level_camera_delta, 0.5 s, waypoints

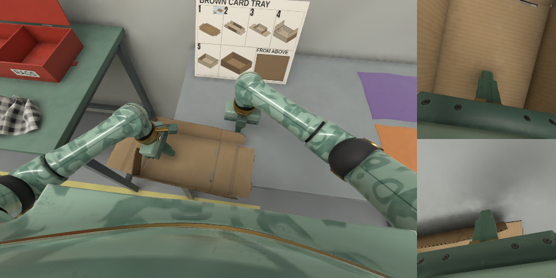R 111 578 338, 0 100 -2, 98 -1 -19, 0. L -134 593 247, 34 94 -6, -21 1 -98, 0. Base. Head 7 63. Camera 1400, 0 89 45, 100 0 0

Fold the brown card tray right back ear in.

L501504499500500500501 B500500500
